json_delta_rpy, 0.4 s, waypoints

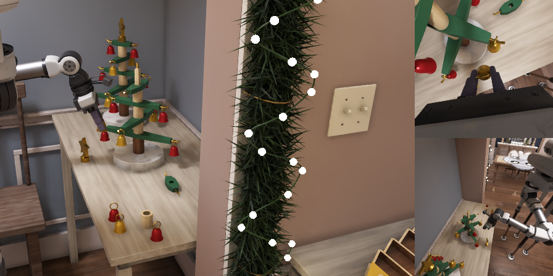R 637 100 164, 29 -24 -93, -62 -79 1, 28. Base. Camera -274 -1118 800, 70 59 -41, 66 -75 4

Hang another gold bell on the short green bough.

{"arm": {"position": {"x": 16.0, "y": -41.1, "z": 76.4}, "rotation": {"roll": -0.1, "pitch": -0.3, "yaw": 40.5}, "grip": 0.00}, "base": {"forward": 0.2, "left": 0.0, "turn_left": 0.0}}
